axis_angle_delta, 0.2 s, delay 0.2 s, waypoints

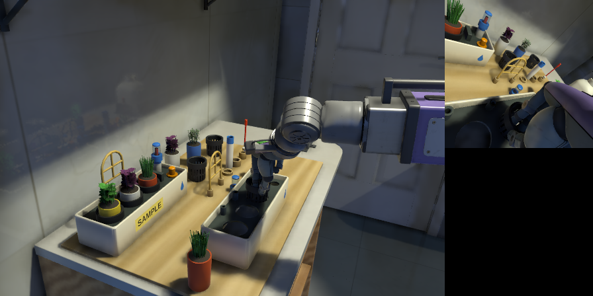R 624 163 108, 3 -1 -100, 83 -56 3, 3, tips 15 39 122, 23 58 122, 6 55 123, -8 28 65, -16 31 57. Camera 230 766 519, 59 -70 -41, -75 -66 3

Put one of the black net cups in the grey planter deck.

position: 0.0 0.0 -2.4; gripper: 0.0; thumb: 0.0 1.3 -0.5; index: 0.0 -0.3 -0.1; middle: -0.1 -0.7 -0.3; ring: 0.0 0.0 -0.2; little: 0.0 0.0 0.1
